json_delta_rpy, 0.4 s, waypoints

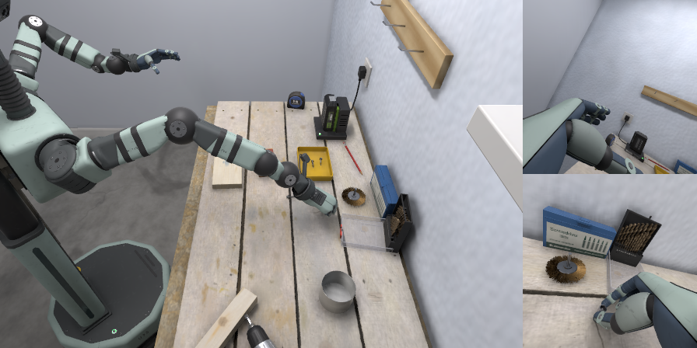R 576 -652 26, 42 8 -90, 19 -98 1, 3, tips 13 29 105, 13 51 106, 5 37 62, -9 34 55. L 542 82 230, 16 -98 -8, -95 -13 -28, 81, tips 13 10 103, 18 -89 104, 3 -89 105, -11 -90 102. Camera -17 -980 814, 49 51 -71, 72 -70 0

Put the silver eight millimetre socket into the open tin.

{"right": {"position": {"x": 0.4, "y": -0.1, "z": 4.9}, "grip": 0.00, "thumb": {"thumb_x": 0.0, "thumb_y": 5.3, "thumb_z": -0.9}, "index": {"index_x": 0.9, "index_y": -5.9, "index_z": -1.0}, "middle": {"middle_x": 0.0, "middle_y": 0.0, "middle_z": -2.0}, "ring": {"ring_x": 0.0, "ring_y": 0.0, "ring_z": -2.0}}, "left": {"position": {"x": 0.2, "y": -0.1, "z": -0.1}}}
